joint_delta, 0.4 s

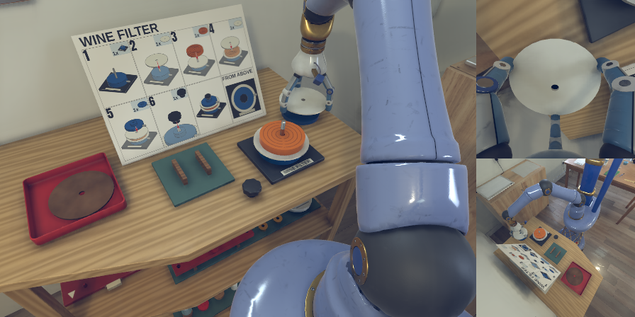R joints 43 50 3 69 -2 61 -64, 497 -384 48, 0 0 -100, 92 40 0, 127, tips 0 -73 148, 61 35 148, -62 35 148. Torso joints 453. Base. Camera 64 228 526, 54 -46 -70, -65 -76 0

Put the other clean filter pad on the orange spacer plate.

R489398503566502537514485t500509502i487492502m514492503 B500500500
